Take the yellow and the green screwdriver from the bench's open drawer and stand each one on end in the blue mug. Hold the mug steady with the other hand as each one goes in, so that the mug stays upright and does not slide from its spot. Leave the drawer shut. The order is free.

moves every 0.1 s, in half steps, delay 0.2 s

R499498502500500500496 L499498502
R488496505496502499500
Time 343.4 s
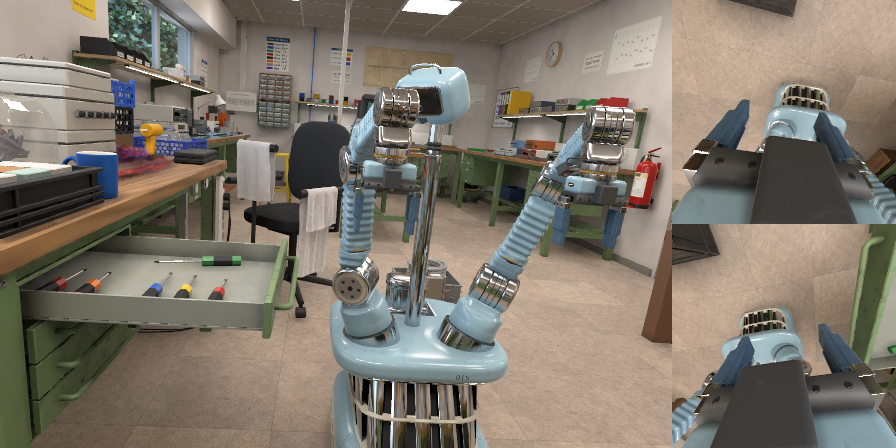C513 R526551457500600500400500496094e517524529 L627551460500600500400500496094e645527530

R471492509490504497500
R440484518480510493500 L500496503
R410478523470514493500
R386476524458520493500
R371476522453522497500
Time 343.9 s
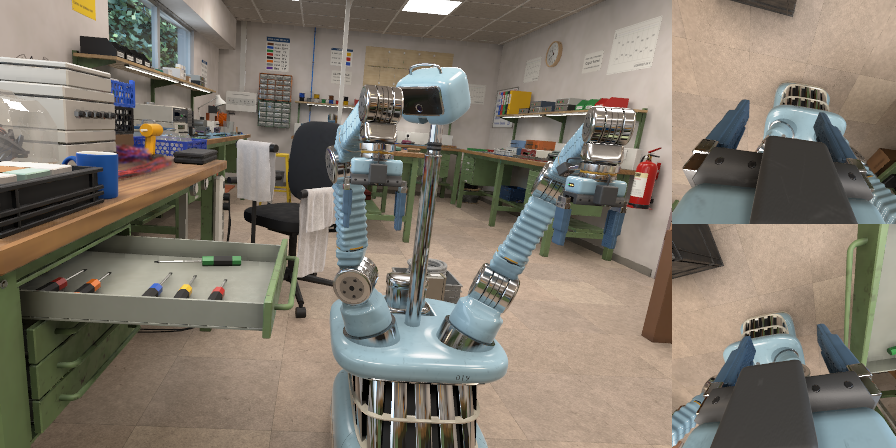C513 R518549459503600491400503501090e509524534 L627551460500600500400500496094e644527530

R364472524452524501500
R362468527452526507500
R361466531456526512500
R361466534461526514500e440558562
R360466538466526516500e454554558
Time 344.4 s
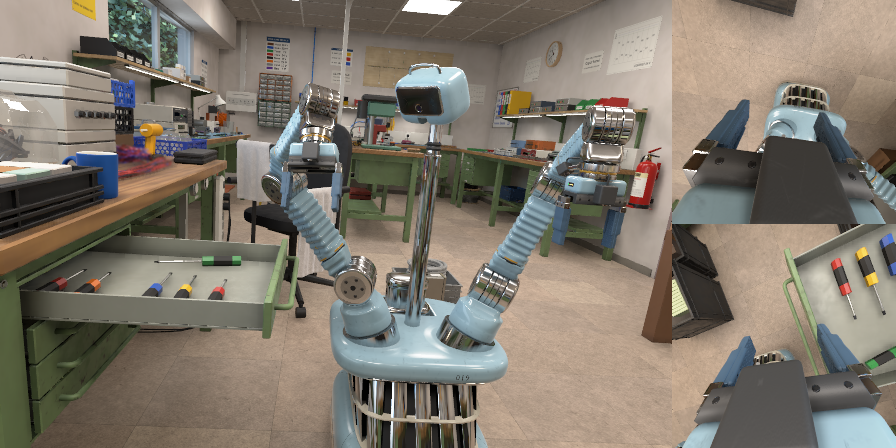C513 R486543464498588452402507518090e468542547 L627551460500600500400500496094e645527530

R360468541470526517500e465548554
R362468545474526518500e476540553
R362466548477526517500e483534548
R362468551480526514500e488528545
R364468552483524514500e492524538
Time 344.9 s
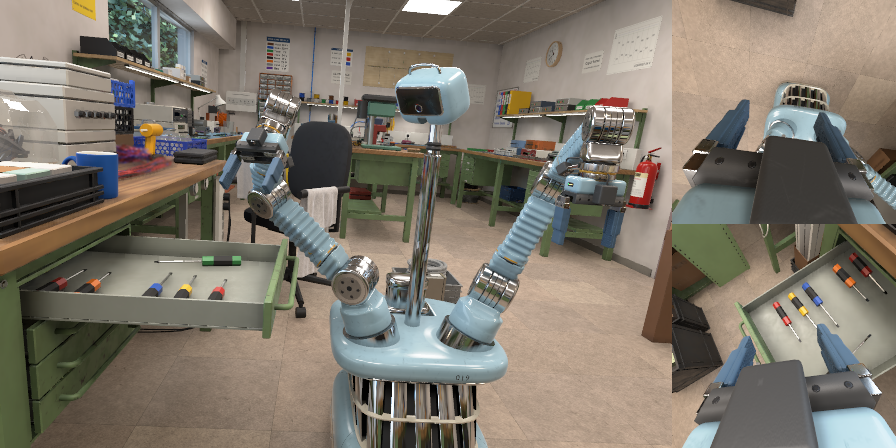C513 R451536473475570433407503538090e456555561 L627551460500600500400500496094e644527530

R365468554486524514500e495520530
R368468553486524514500e496516523
R367470555487522512500e499510517
R367470558488522511500e499506510
R372470554491520511500
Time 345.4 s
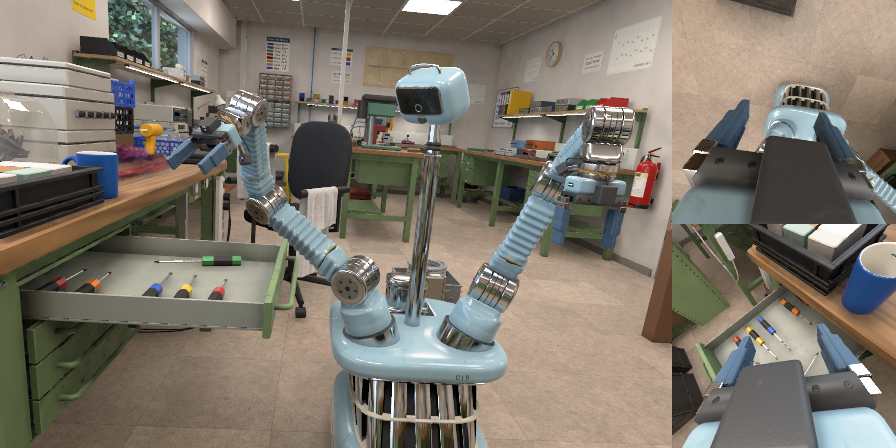C513 R418529486455557431416501555090e454561569 L627551460500600500400500496094e645527530

R378472551491520511500
R398476542492516509500
R426482532495512506500e497496485
R460486519
R484492510
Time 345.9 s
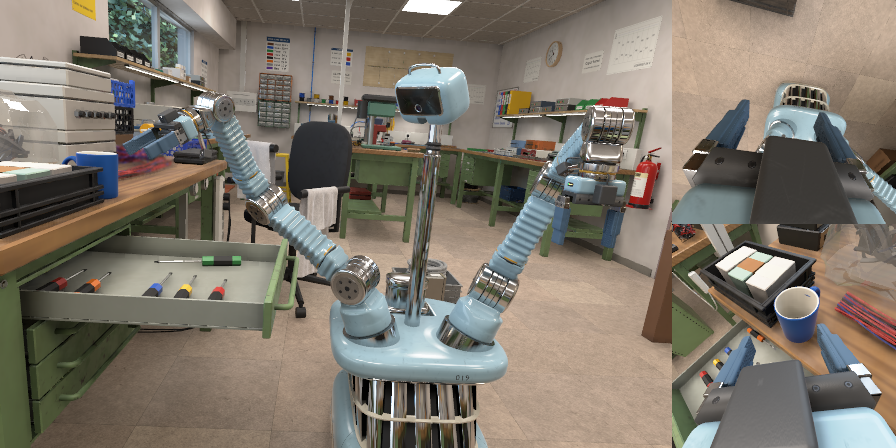C513 R388524497442548434425501567090e454561569 L627551460500600500400500496094e645527530

R499492504500502503500
R502494501
hold
hold
hold
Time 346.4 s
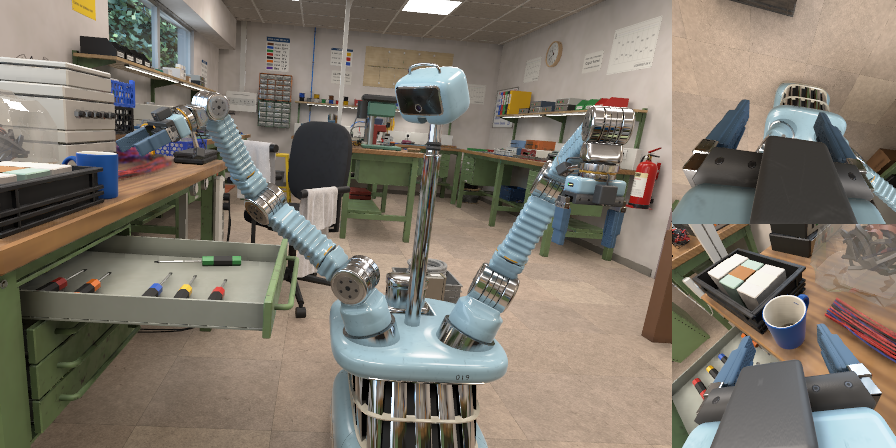C513 R384523498440547435427500568090e453561567 L627551460500600500400500496094e645527530

R503492503
R505490504
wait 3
R495502496
R488510490
R476522479
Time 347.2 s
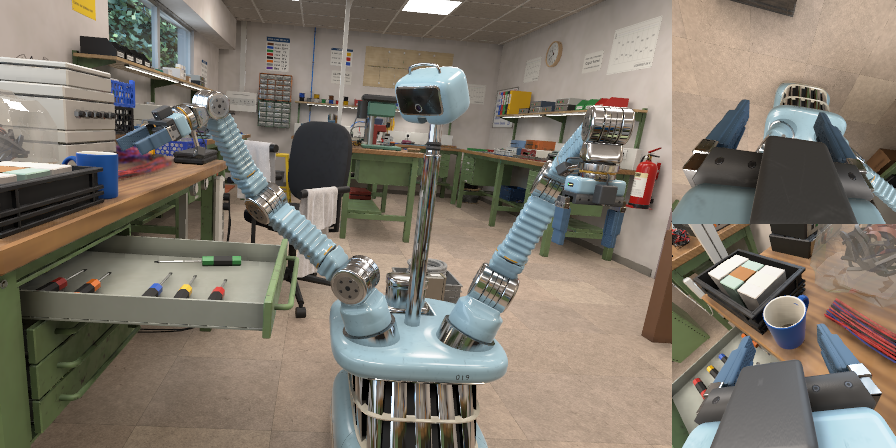C513 R385523499440547435427500568090e454560567 L627551460500600500400500496094e645527530

R468530470
R461534462
R460532458
R464528462
R471522470
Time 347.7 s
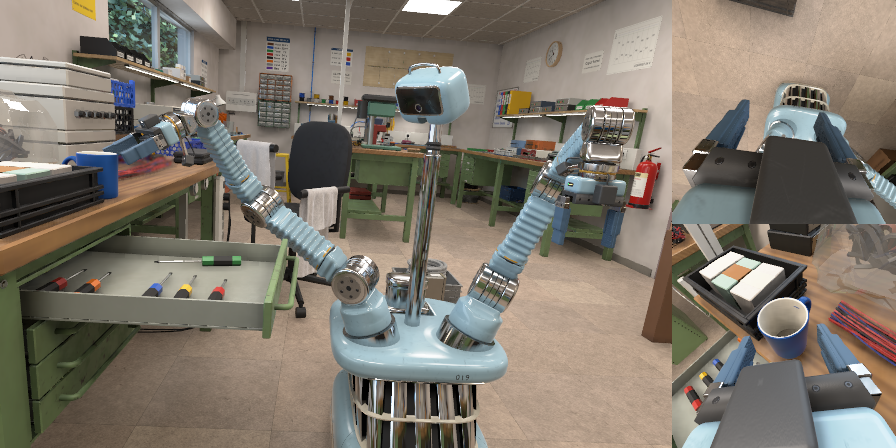C513 R378529492440547435427500568090e451563564 L627551460500600500400500496094e645527530

R480512480
R489506488500500500476
R495500496
hold
hold
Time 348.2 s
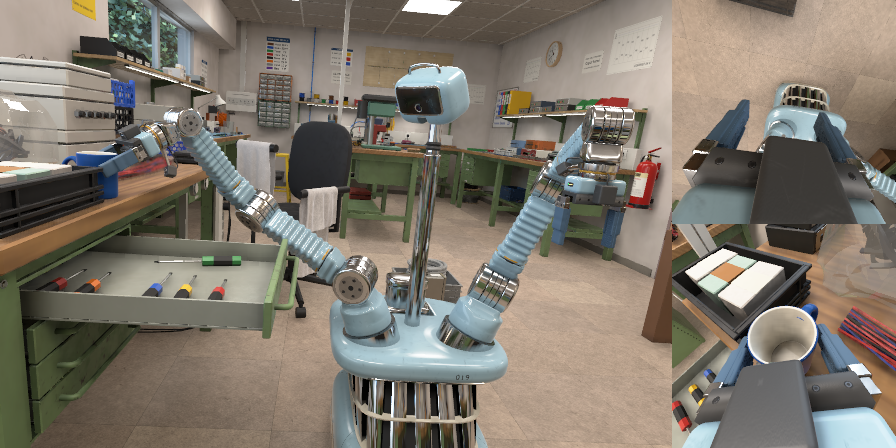C513 R371535485440547435427500568089e449565558 L627551460500600500400500496094e645527530

R502494501 L499498502499500502496
R509486502 L482500503496506505500
R523474501 L461502506491512508500
R548464502499496502500e506492508 L427504509484522515500
R574462500499490502500e505498522 L393506512478532523500
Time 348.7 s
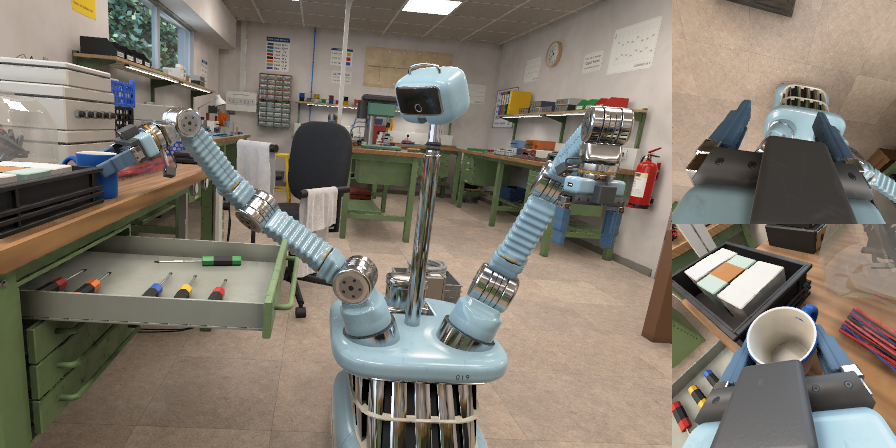C513 R372534485440548435427500568080e449564557 L625551460498600499400498499090e645527532

R595474499499484502500e502508538 L366506515475540529500
R609488498500480500500e500516547 L357506517473544532500
R618502498500476500500e495528549 L351508521472546534500
R616512499500474500500e494534544 L351506521472546534500
R613524499500474500500e490540539 L351504521474548533500
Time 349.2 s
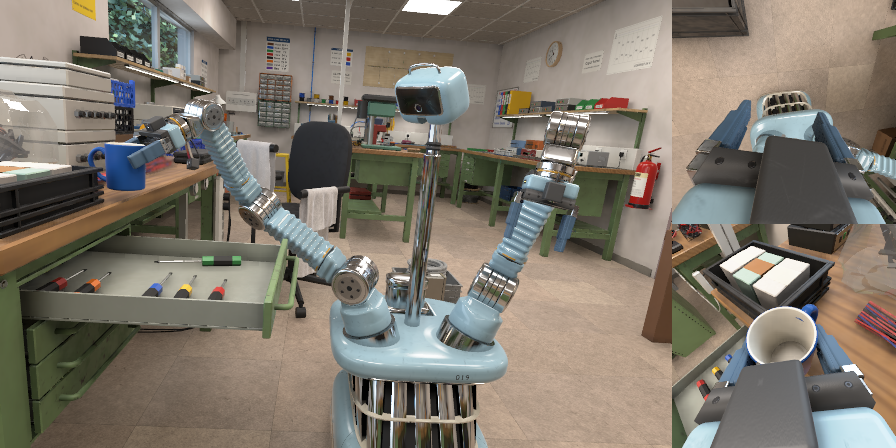C513 R389529484446547430421500562080e450565564 L599553463479597485405483526090e646526538

R612532498500474500500e489544535 L351504521474548533500
R609542498500474500500e485550530 L350504522474548533500
R608548500501472498500 L350504525474548533500
R602556500501472498500 L352504523474548533500
R599558500500474500500e488558521 L354504523474550533500
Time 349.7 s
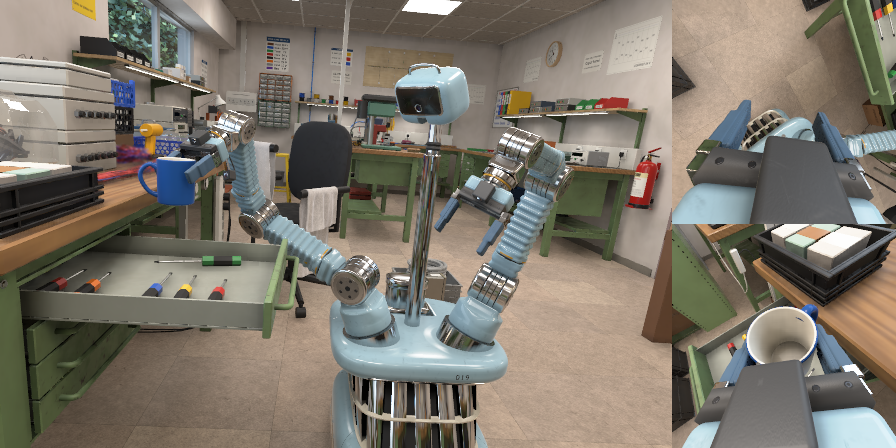C513 R419537484463547420409500542080e447577575 L559556468444581481434470569090e643525537

R599560500500474500500e486562514 L354504523476550532500
R597564501500474500500e487562510 L356504525476550532500
R589570500501474498500e488566511 L356504525474550530500
R578576501501478498500e489570509 L357506523474548530500
R560578501500484500500 L359506524475548529500
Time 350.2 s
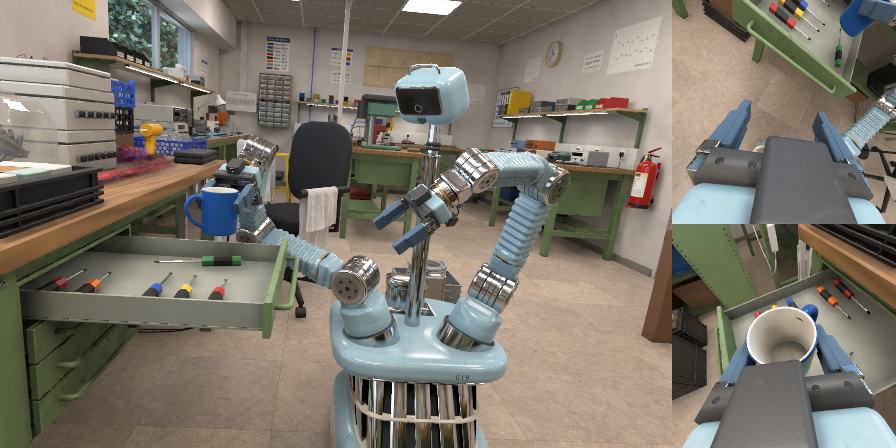C513 R441551484479547414403500524080e445589579 L526557473422563493471474592090e634526526

R544576501500490500500 L361506524475548529500
R524560502 L377506521476542525500
R512538502498496499500 L399506517482532521500
R503520503e500526497 L433502511488520514500
R503508503 L464500506494510508500
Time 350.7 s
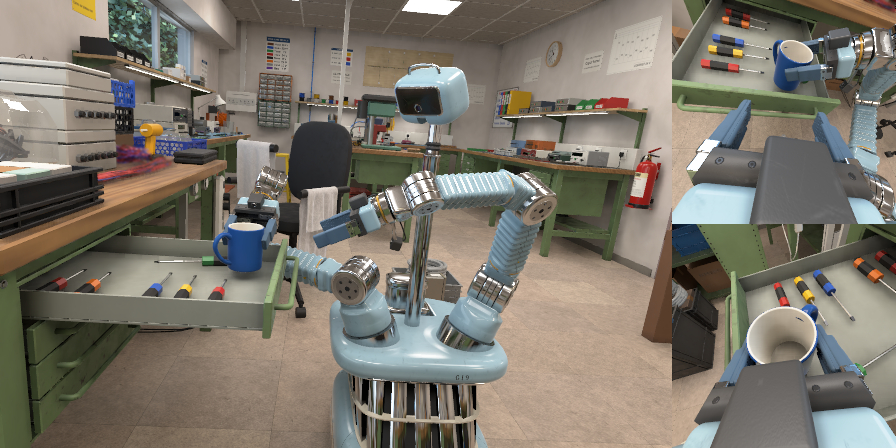C513 R454570483489547413401500513080e444603583 L492560478412545516514493599090e616536504

R503500503500500500500 L487498502496504505500
hold
hold
hold
hold
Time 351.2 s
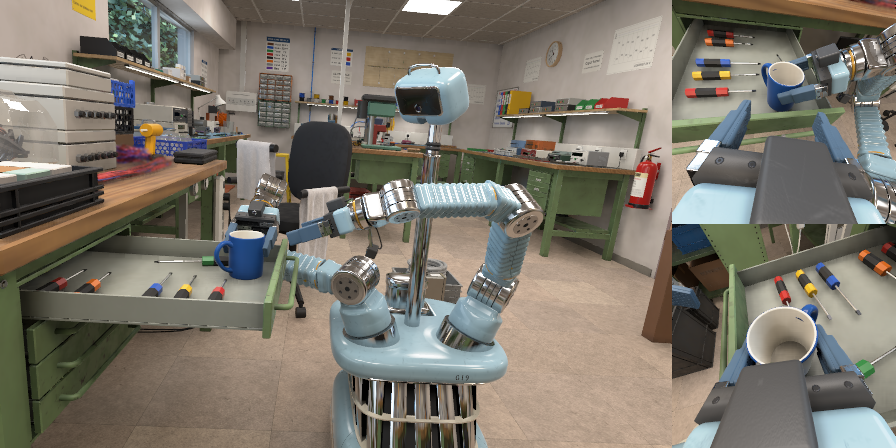C513 R454573484490547412401500512080e444607583 L483561480411541522524500597090e608542499

hold
L503494503
hold
L503494503
hold
hold
R502496501500500500514
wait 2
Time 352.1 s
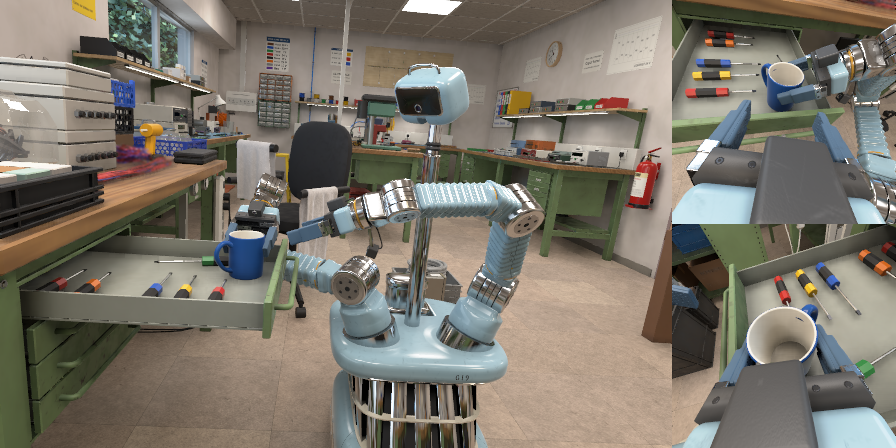C513 R454573484490547412401500512080e444607583 L483560480411541522524500597090e608542499

hold
R502494507
R503488518
R506478534
R507468551501502498500
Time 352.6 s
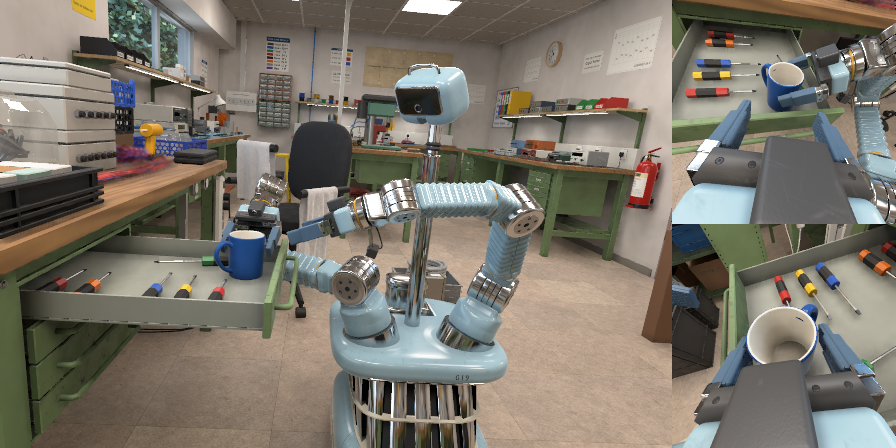C513 R454573484490547412401500512094e444607583 L483560480411541522524500597090e608542499

R507460553510506495500e513460522 L500496503
R503456542520512488500e512430513
R494452513533516483460e513386490 L488504505500500500504
R483452480544520482460e518350463 L468514510
R467456446553520484463e520338427 L450522515
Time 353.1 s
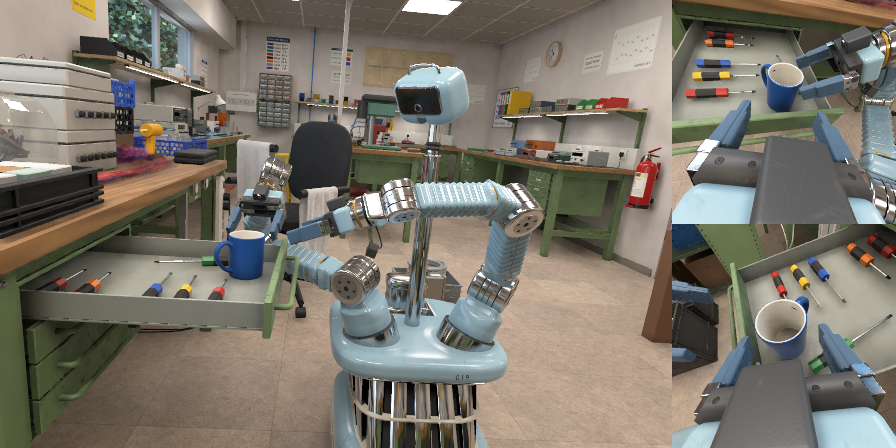C513 R455565494488555417402504517093e447599587 L482560480411541522524500597091e608542499

R451468422556514493500 L440526518
R440484407557500501500e542352386 L449522514
R434502405556488508500 L470512511
R438518413552476513500e548404373 L489500507
R446532428546466513500e538438378
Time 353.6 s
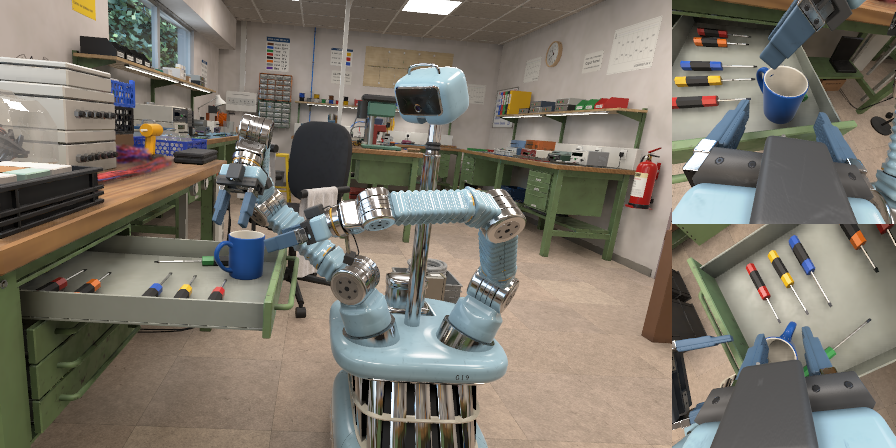C513 R444558478487587452404501527050e453562569 L470566483412541522525500597094e598545498

R457538448538462511500e529464398 L500496503
R470538467530462507500e518484423
R484530481522470505500e506498450
R492518491513482503500e499504473
R497508497506492502500
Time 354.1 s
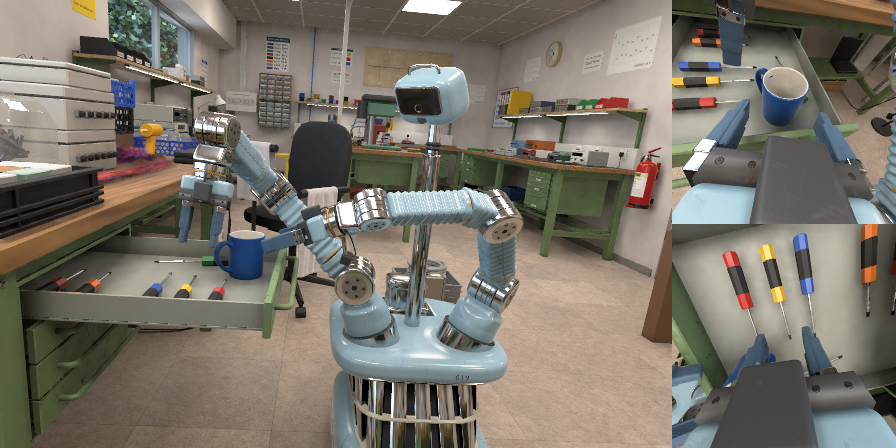C513 R433568463490598483401489494050e462547540 L469567483411541522524500597094e597546499

hold
hold
hold
R501508498499500502466 L492502504
R501522498 L482506506
R498544496 L464516509
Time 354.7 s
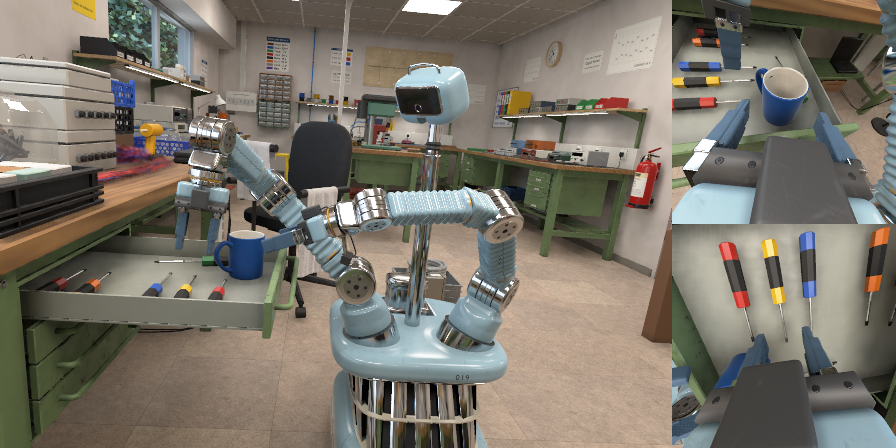C513 R433569463489598485401488490050e462548539 L470567483411541522524500597094e597546499

R497558495 L451522511
R495566490 L443526515
R496558492498500499500 L446522514
R497542495 L456518512
R498526499 L468512510
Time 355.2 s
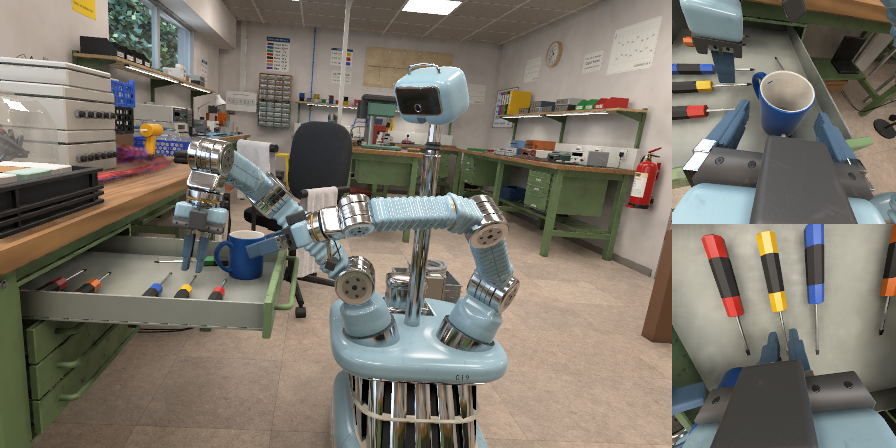C513 R432581461489598485401487490016e459551542 L460571485412541522524500597094e588550499

R500510500 L484506507
R502504501 L493500505
hold
hold
R500500500500500500484 L502496501500500500477
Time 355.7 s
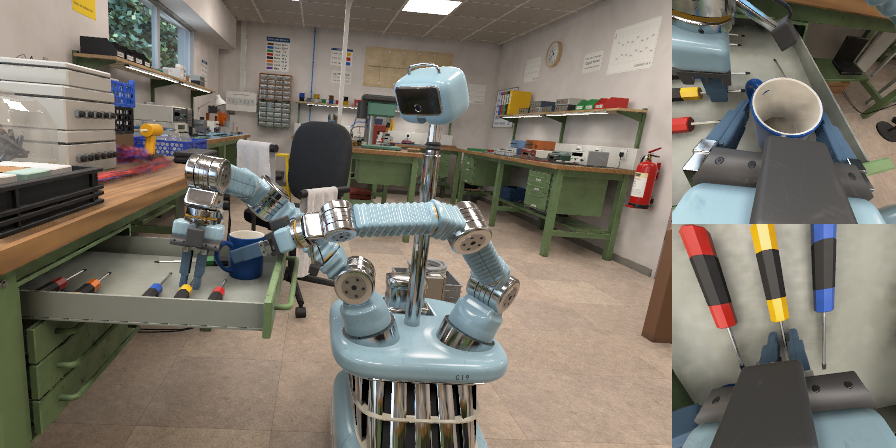C513 R431588460489598485401488491016e457553543 L453575487411541522524500597094e581554500

hold
hold
hold
R500496503
R502484504
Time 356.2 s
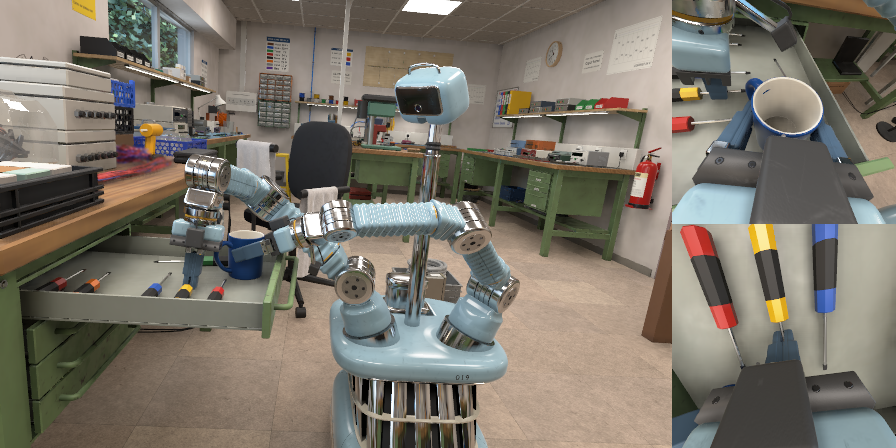C513 R431588460490598485401488491003e457553543 L453575487411541522524500597077e580554500

R505468504 L502496501500500500490
R509444505e510490485
R510430506
R509434508
R506450505
R503472503
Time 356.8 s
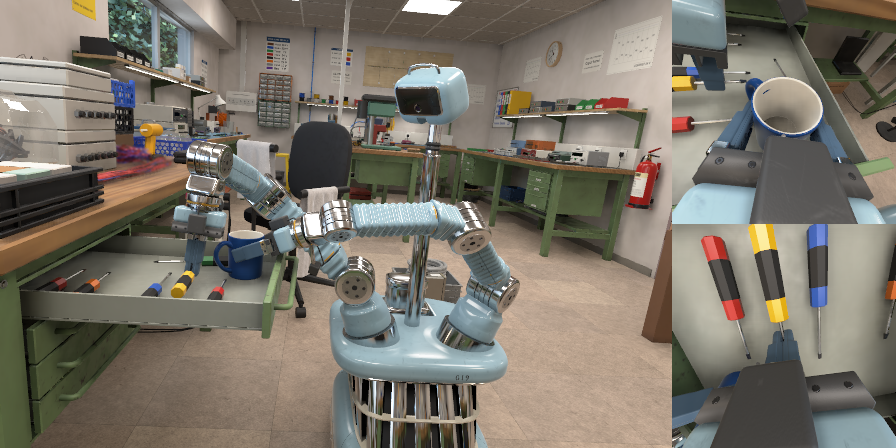C513 R432579461490598485401488490003e459551541 L452575487411541522524500597077e580555500

hold
hold
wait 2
R499490507496500492500
R498482512494502482500
R494470519489504467500
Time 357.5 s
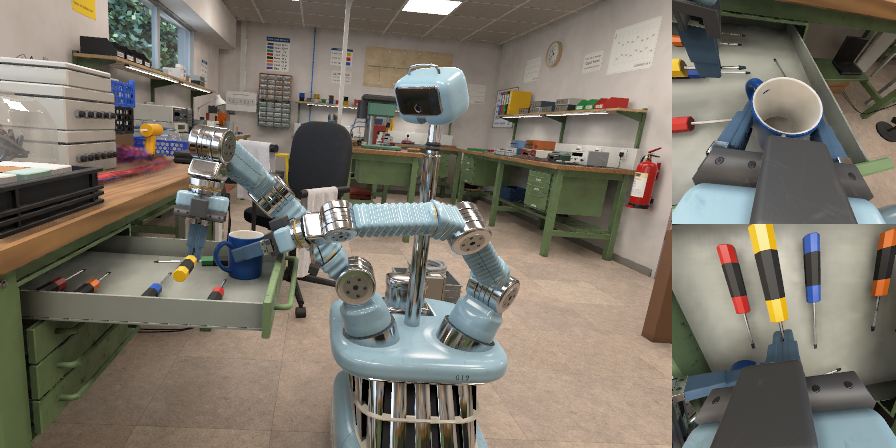C513 R433573461489598485401488491003e461549539 L452575487411541522524500597077e580555500

R495462525482508456500
R497458529479514448500
R497456529480522446500
R502454525482528448500
R505454525485534450500
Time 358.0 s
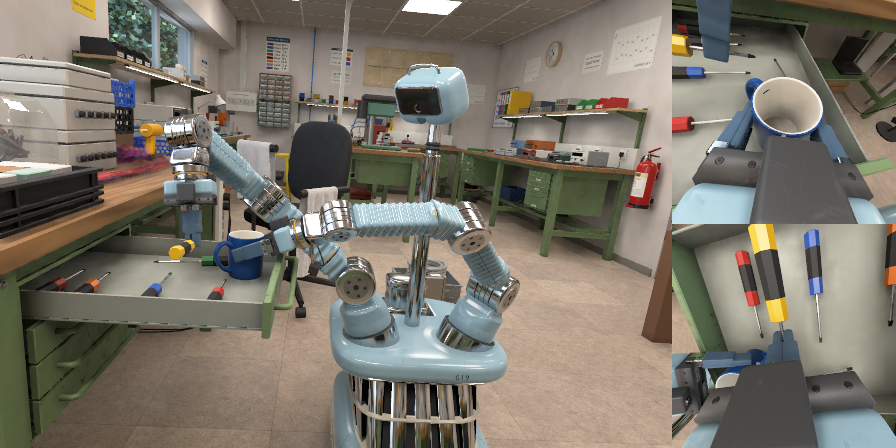C513 R431567465516595474401516496003e457553539 L452575487412541522524500597077e580554500

R508456525489540451500
R510456522493542452500
R513458522498544456500
R514458520503546456500
R517460520506546456500
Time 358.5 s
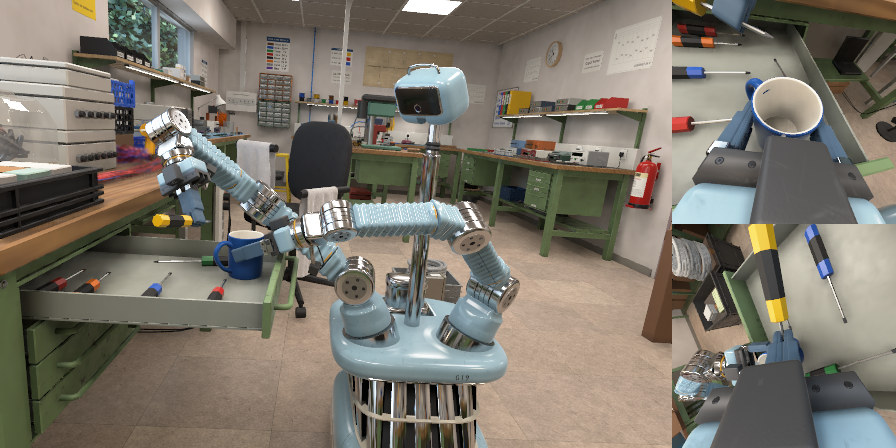C513 R432556471543578454419556519003e454556544 L452575487412541522524500597077e580555500

R518462516509544455500
R520462517512542455500
R521464515515540455500e508494533
R523464517518540455500e510494532
R524466515519538453500e511492533
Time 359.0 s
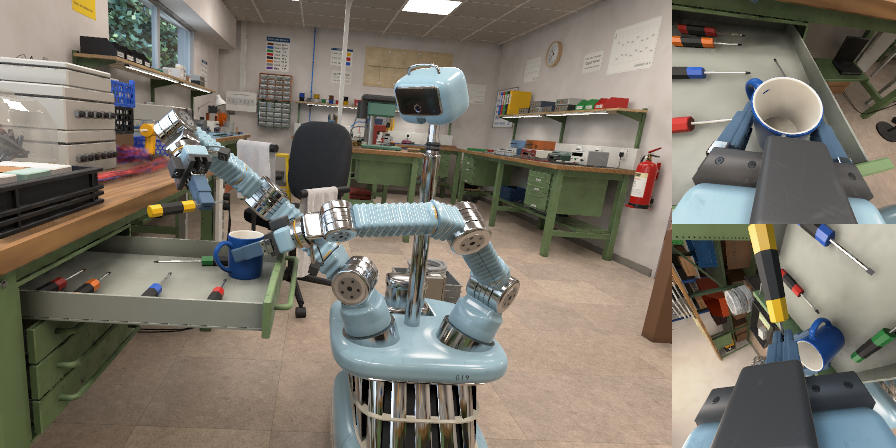C513 R436547475549564441459577549003e456554555 L452575487411541522524500597077e580555500

R527466515519536450500e515490531
R527468512517534449500
R528468513518532447500
R529468512518530447500
R531470510517530446500
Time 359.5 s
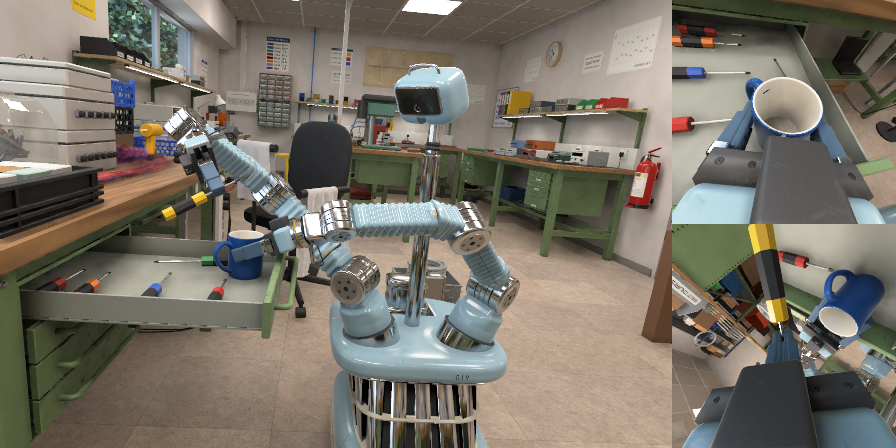C513 R442540479553553433510574567003e460552564 L452575487411541522524500597077e580555500

R531470510515528445500
R529472509514526446500
R530472507514526444500
R533474507511526444500
R533476507509524442500e524506555
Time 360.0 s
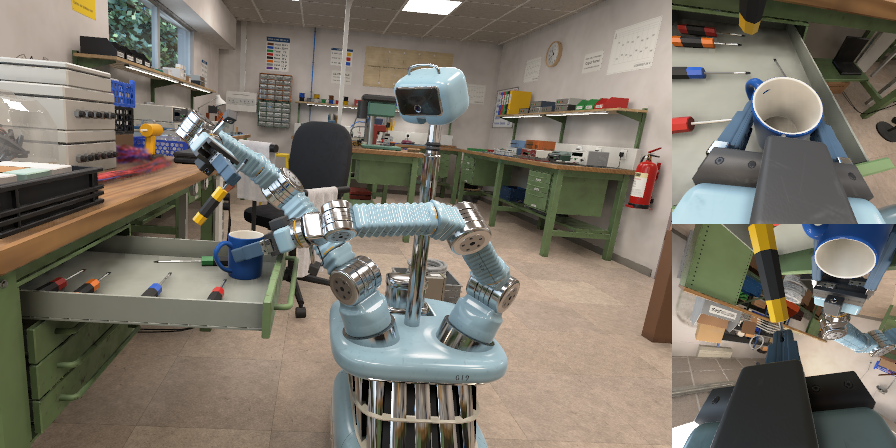C513 R448533481557538427556548568003e465549573 L452575487411541522524500597077e580555500

R532486506508522447500e523510556
R527500505507520451500
R522524505503514466500
R515544504501510477500
R507562504
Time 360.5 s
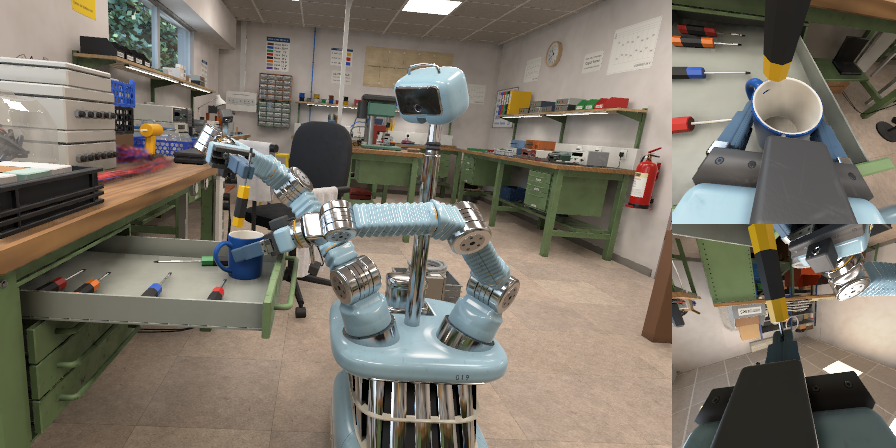C513 R456530481554519418582509556003e472550586 L452575487411541522524500597077e580554500

R503570503
R500576503
R502574501e486532520
R503564503
R502546501
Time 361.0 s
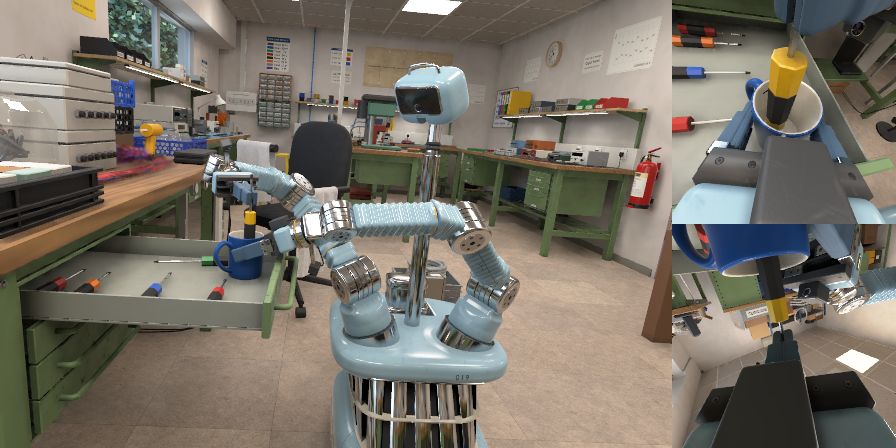C513 R458545482552513416585500553003e472556594 L452575487411541522524500597077e580554500

R500528503
R502514501
hold
R502498501
hold
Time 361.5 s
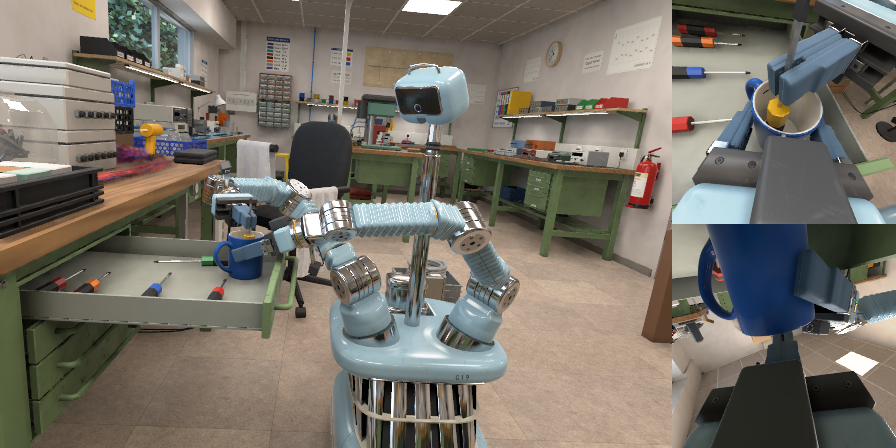C513 R458557482552514416585500553003e471561597 L453575487411541522524500597077e580554500

hold
R503496503500500500513
hold
hold
hold
R498496506
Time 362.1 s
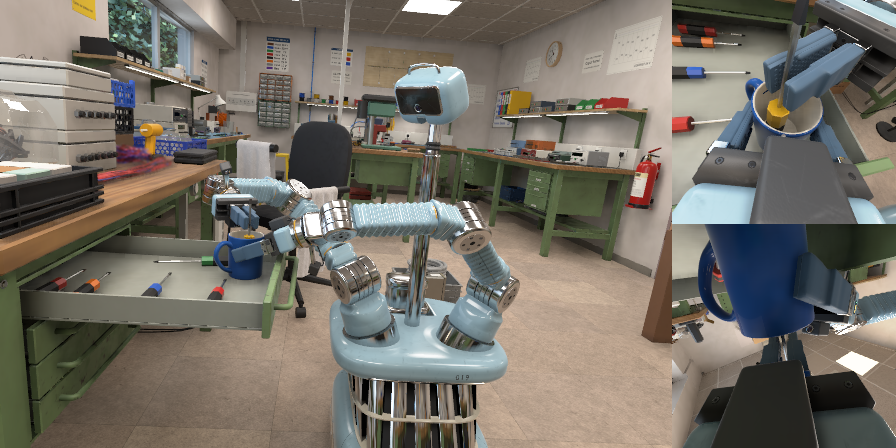C513 R458557482552514416585500553016e471561597 L453575487411541522524500597077e580554500

R493496515
R484494528502500501500
R477490543506502505500
R473490548515502513500
R475490542525504524500
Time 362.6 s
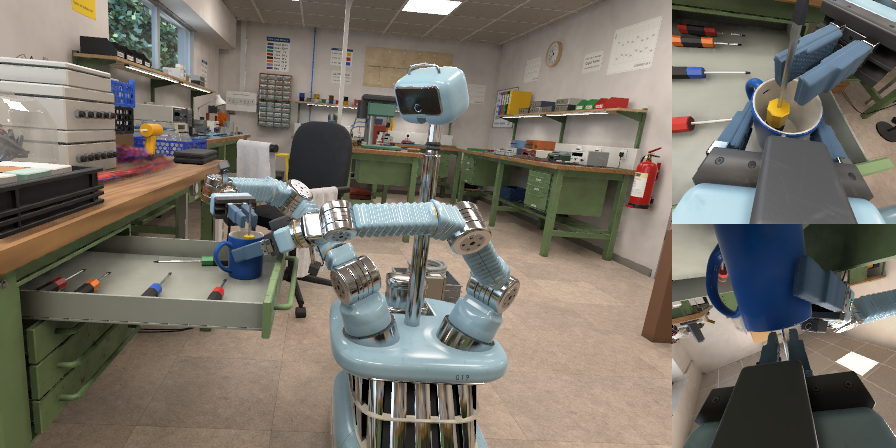C513 R455556485552515416585500553016e471561598 L452575487411541522524500597077e580554500

R480490530533506536534
R486488520536508544500e541438467
R488490511537506550500
R486490507533500554500
R483490504527494557500
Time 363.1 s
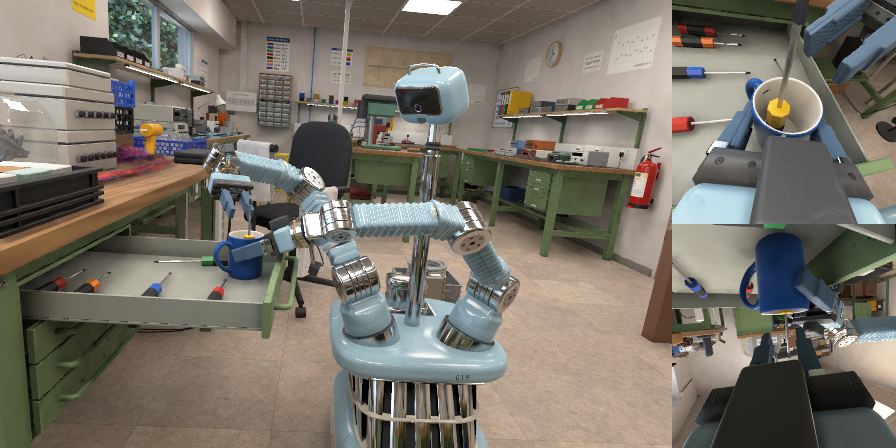C513 R450555493540546421586511549040e480550595 L452575487411541522524500597077e580555500

R480492502523488559500
R477496502519480558500
R473502504514474554500
R469506505513466550500e483498477
R468512507515460544500e475502476
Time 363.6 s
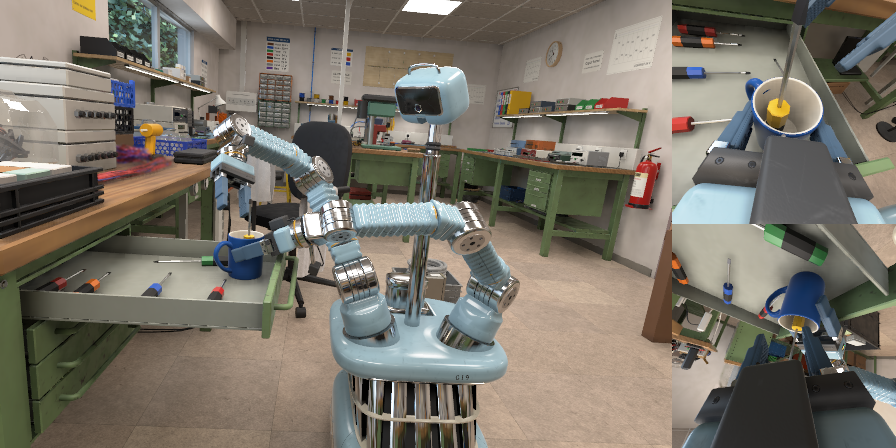C513 R445554494516575436569539562050e486540586 L452575487411541522524500597077e580555500

R465516510516454540500
R463522513519452537500
R459526515520450532500
R459530515524448528500
R459534518527448523500
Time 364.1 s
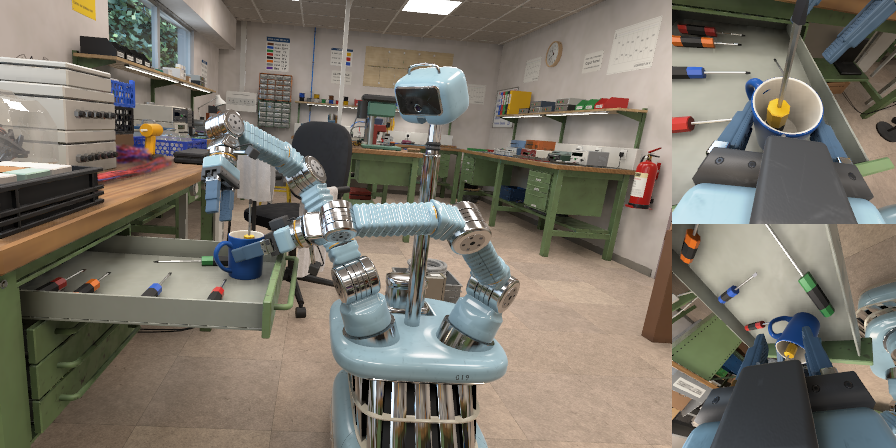C513 R435559496508586450525546585050e481540580 L453575487411541522524500597077e580554500

R458536519530450523500
R463532519529458519500e480498452
R470528517524466515500
R481518510516478509500
R492506506
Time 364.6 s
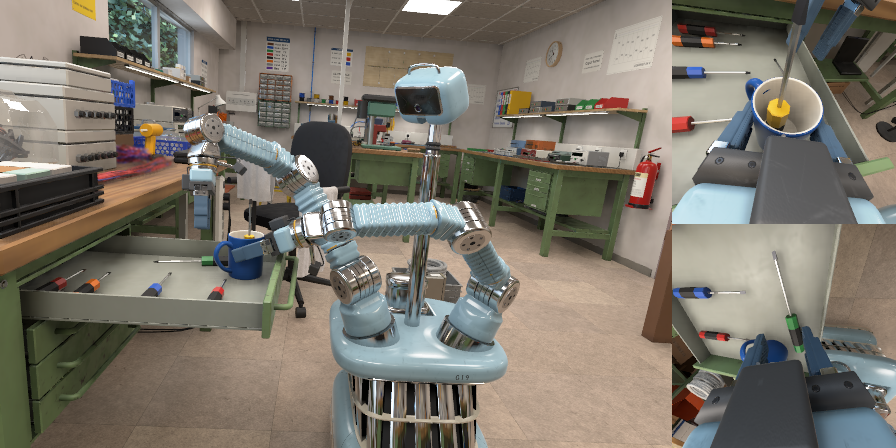C513 R425567500507596474481526594050e475539568 L453575487411541522524500597077e581554500

hold
hold
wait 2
R502498501
hold
R502498501
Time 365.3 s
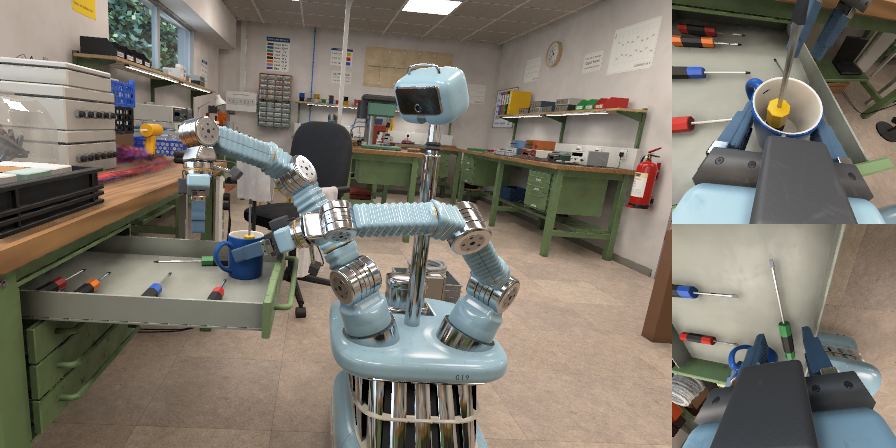C513 R423569501506598480474521594050e474539565 L453575487411541522524500597077e580554500

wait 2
R495506496500500500466
R488516492
R483536486
R480550483
R486558483
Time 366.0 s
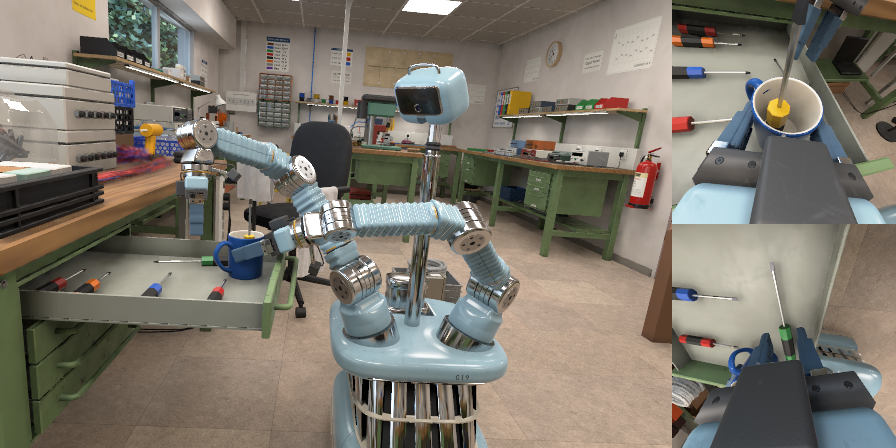C513 R422571500506598480474521594029e474539564 L453575487411541522524500597077e580554500

R493558486
R501546490
R502530494
R503514497
R502506501e493506505
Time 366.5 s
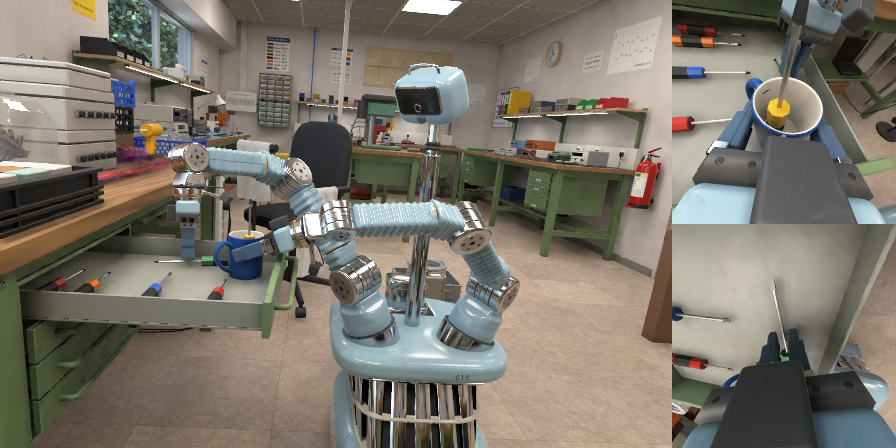C513 R419585496506598480474521594016e471541563 L453575487411541522524500597077e581554500

R502500501e495506503
Re496504502
hold
R502498501500500500484
hold
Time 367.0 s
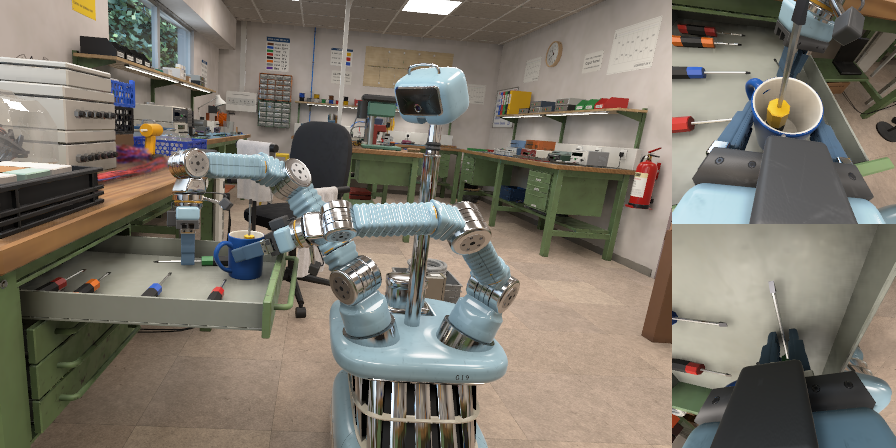C513 R419588495506598480474521594016e470542564 L453575487411541522524500597077e580554500

hold
hold
R499490502
R492478504
R479460503
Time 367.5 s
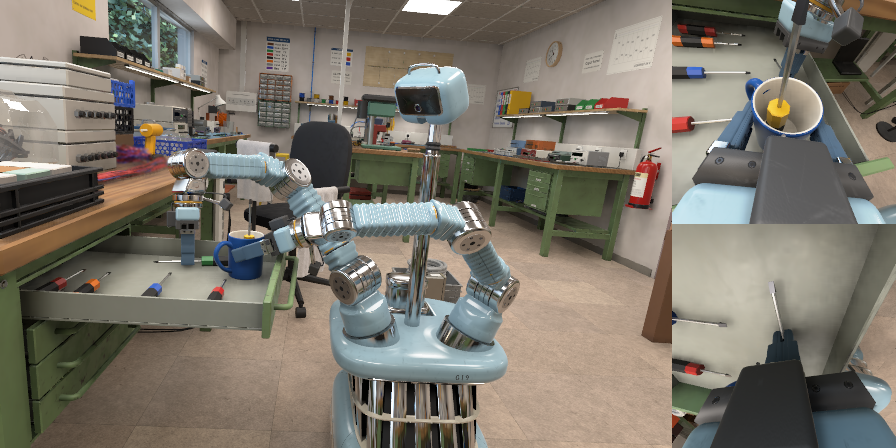C513 R419588495506598480474521594003e470542564 L452575487411541522524500597077e580554500

R468440504
R462434505
R466440506
R476458503
hold
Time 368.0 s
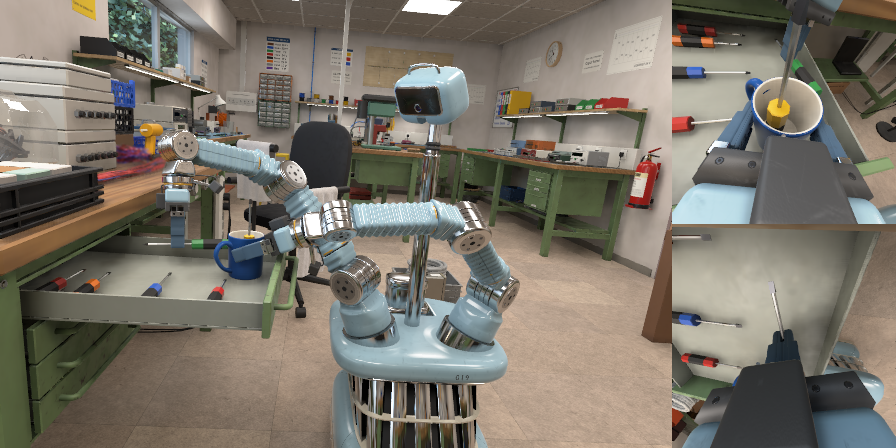C513 R412577496506598480474521594003e468543558 L453575487411541522524500597077e581554500

hold
hold
hold
R504490501492496501500
R506482500483490499500
R510466501470482498500
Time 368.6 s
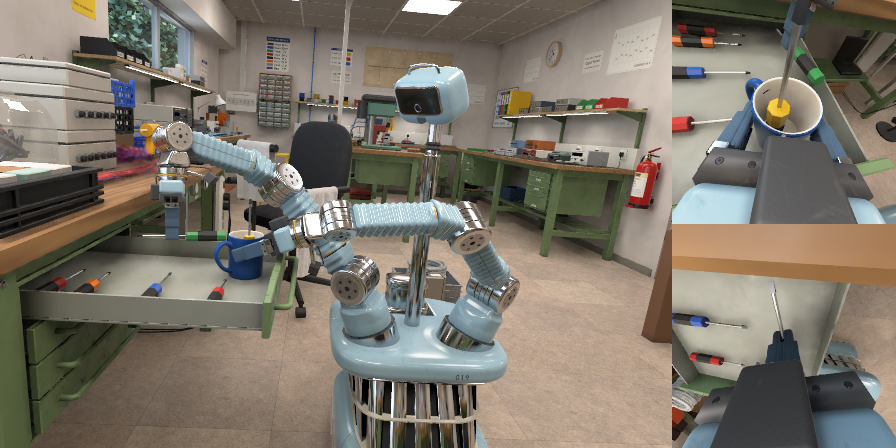C513 R410573496506598480474521594003e465544554 L453575487411541522524500597077e581554500

R516450500460472498500
R526432504452466501500
R533422504451460503500
R540416505452458504500
R543412505452456507500
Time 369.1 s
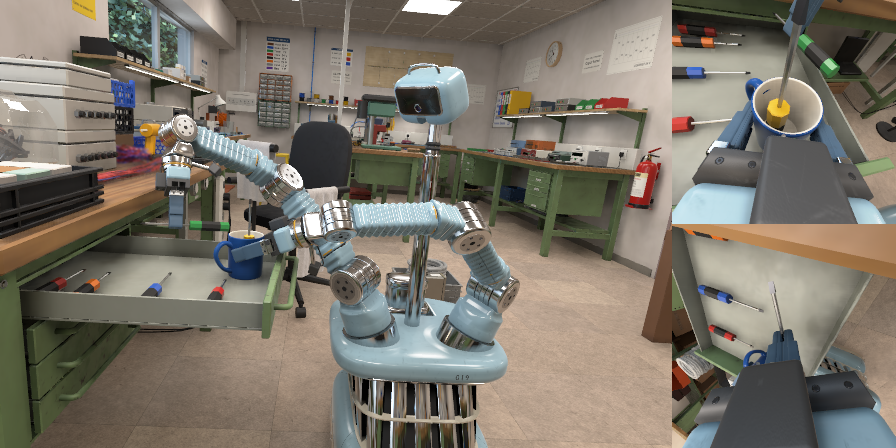C513 R413565495512590457458544580003e465546562 L452575487411541522524500597077e580554500

R549410505454456511500
R553410506454458514500
R556412505455458519500e489520519
R554416504457460523500e490520518
R557422501457464529500
